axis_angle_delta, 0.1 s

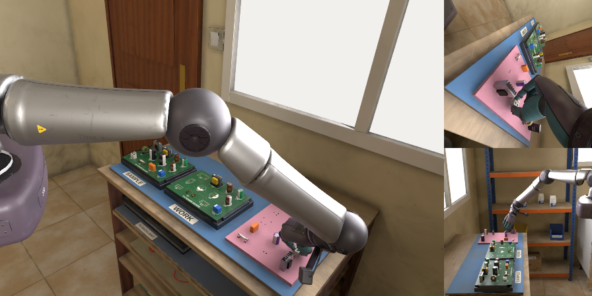R 680 -123 842, 46 17 -87, -35 94 0, 2, tips 15 34 124, 16 59 125, 7 44 70, -10 40 61, -21 40 55. Camera 215 -527 1407, 43 78 -45, 89 -46 6

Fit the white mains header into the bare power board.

position: -0.2 0.6 3.0; rotation: 0.00 0.01 -1.00 4.5; gripper: 0.0; thumb: 0.1 1.2 -0.4; index: 0.2 -1.2 -0.4; middle: 0.0 0.0 -0.3; ring: 0.0 0.0 -0.2; little: 0.0 0.0 -0.2
